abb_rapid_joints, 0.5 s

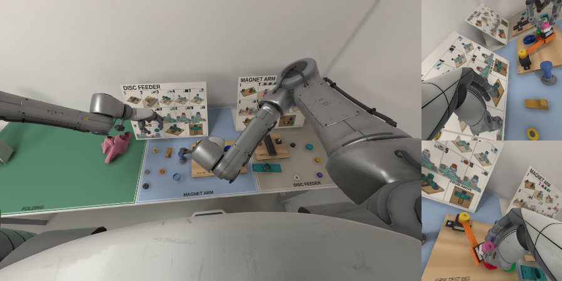R joints 78 27 -111 138 39 -105 159, 420 -37 120, 0 1 -100, 91 -42 -1, 18, tips 16 33 134, 26 67 135, 6 66 135, -11 47 60. L joints 87 69 -128 113 38 -3 44, 576 239 132, 0 -1 -100, -51 86 -1, 41, tips 14 -22 134, 25 -79 136, 7 -80 135, -11 -43 71. Torso joints 808. Base. Head -5 57. Camera 125 -4 693, 54 -5 -84, -9 -100 0
T_ROB_R: MoveAbsJ [78.1,27.2,-111.3,137.6,39.1,-104.9,159.4], vmax, fine, tool0;
T_ROB_R: g_MoveTo 17.7;
T_ROB_R: Set_thumb [15.6,32.8,134.2];
T_ROB_R: Set_index [26.0,67.1,135.5];
T_ROB_R: Set_middle [6.4,66.3,134.8];
T_ROB_R: Set_ring [-10.7,47.1,60.0];
T_ROB_L: MoveAbsJ [87.3,68.6,-127.6,113.3,37.7,-2.5,44.1], vmax, fine, tool0;
T_ROB_L: g_MoveTo 41.4;
T_ROB_L: Set_thumb [13.9,-22.0,133.9];
T_ROB_L: Set_index [25.3,-79.4,135.7];
T_ROB_L: Set_middle [7.0,-79.9,135.4];
T_ROB_L: Set_ring [-10.7,-43.4,71.3];
Set_torso [808.3];
Set_base [0.0,0.0,0.0];
Set_head [-5.0,57.0];

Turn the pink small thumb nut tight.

T_ROB_R: MoveAbsJ [75.5,24.2,-104.4,134.4,51.3,-112.5,170.7], vmax, fine, tool0;
T_ROB_R: g_MoveTo 2.6;
T_ROB_R: Set_thumb [16.7,52.3,128.1];
T_ROB_R: Set_index [24.8,58.3,132.7];
T_ROB_R: Set_middle [6.0,60.4,131.8];
T_ROB_R: Set_ring [-10.7,46.5,60.4];
T_ROB_L: MoveAbsJ [87.4,68.6,-127.6,113.4,37.7,-2.6,44.2], vmax, fine, tool0;
T_ROB_L: g_MoveTo 41.2;
T_ROB_L: Set_thumb [13.8,-22.4,133.8];
T_ROB_L: Set_index [25.3,-79.0,135.7];
T_ROB_L: Set_ring [-10.7,-43.2,71.0];
